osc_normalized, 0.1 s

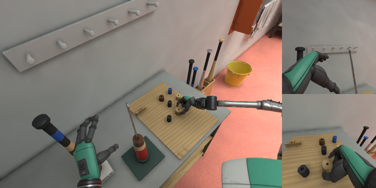R 596 -290 50, 28 48 -83, 86 -52 -1, 33, tips 15 14 124, 15 79 126, 6 44 74, -10 40 66, -21 39 60. L 541 161 412, 55 -71 -44, -66 -5 -75, 96, tips 15 12 123, 21 -106 124, 4 -106 125, -13 -107 122, -28 -104 102. Base. Camera 265 175 839, 57 -35 -75, -63 -77 -11

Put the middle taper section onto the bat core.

[0.002, 0.004, -0.024, 0.000, 0.000, 0.000, 0.42, 0.000, 0.000, 0.000, 0.000, -0.007, 0.000, 0.000, 0.000, 0.000, 0.000, 0.000, 0.000, 0.000, 0.000, 0.000, 0.000, 0.000, 0.000, 0.000, 0.000, 0.000, -1.00, 0.000, 0.000, 0.000, 0.000, 0.000, 0.000, 0.000, 0.000, 0.000, 0.000, 0.000, 0.000, 0.000, 0.000, 0.000, 0.000, 0.000, 0.000]
